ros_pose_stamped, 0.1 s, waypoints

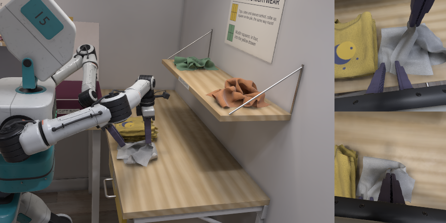R 521 59 874, 11 0 -99, -9 -100 -1, 2. L 418 140 827, 58 0 -82, 0 -100 0, 28. Base. Camera 218 -1171 1504, 27 89 -36, 96 -26 9
right_pose: {position: {x: 0.5207, y: 0.0586, z: 0.8742}, orientation: {x: -0.998, y: 0.043, z: -0.053, w: 0.003}}
right_gripper: {position: 0.0022}
left_pose: {position: {x: 0.4176, y: 0.1396, z: 0.8268}, orientation: {x: -0.953, y: -0.002, z: -0.302, w: 0.001}}
left_gripper: {position: 0.0278}
base: {forward: 0.0000, left: 0.0000, turn_left: 0.000}

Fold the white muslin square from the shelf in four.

right_pose: {position: {x: 0.5207, y: 0.0587, z: 0.8743}, orientation: {x: -0.998, y: 0.043, z: -0.054, w: 0.003}}
right_gripper: {position: 0.0054}
left_pose: {position: {x: 0.4154, y: 0.1403, z: 0.8446}, orientation: {x: -0.954, y: -0.003, z: -0.301, w: 0.000}}
base: {forward: -0.0004, left: 0.0000, turn_left: 0.000}
